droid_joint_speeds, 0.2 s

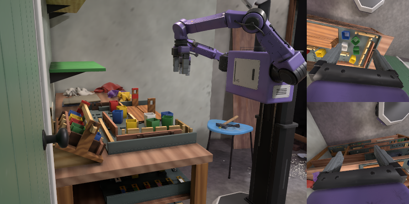R joints 92 134 108 116 -30 -139 36, 185 -595 247, 0 0 -100, 0 100 0, 94. L joints 145 -12 49 68 10 -96 80, 466 -89 326, 0 0 -100, 0 100 0, 94. Torso joints 730. Base. Camera 1062 1124 470, -34 -91 -23, -94 35 1

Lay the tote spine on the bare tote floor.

[0.02, 0.01, -0.02, -0.01, -0.01, 0.00, -0.02, 0.00, 0.02, 0.00, 0.01, 0.02, 0.00, 0.01, 0.01, 0.00, 0.000, 0.269, 0.000, 0.00]
